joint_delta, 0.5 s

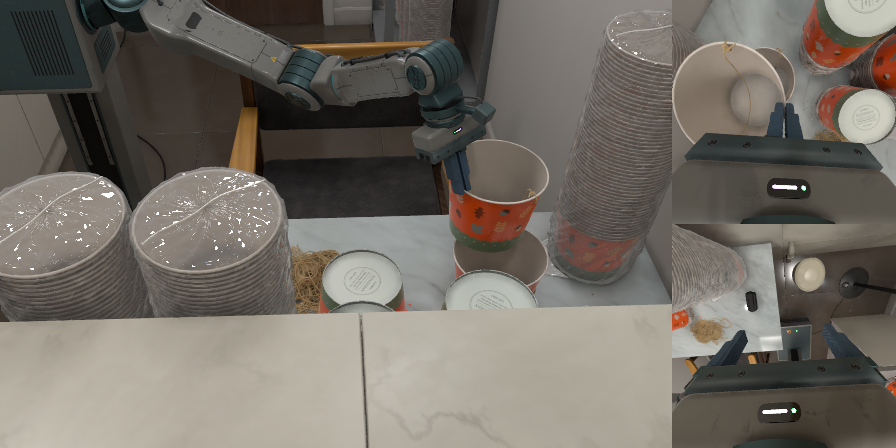R joints 114 -23 4 10 -116 25, 714 59 523, 0 0 -100, 0 -100 0, 110. L joints 56 61 54 31 -100 -5, 544 859 300, 24 26 -94, 56 -82 -9, 3. Torso joints 672. Camera 1377 657 1028, -72 -1 -70, 1 100 -2

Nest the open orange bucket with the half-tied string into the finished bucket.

R502500498501501500500 L487469396528615334497
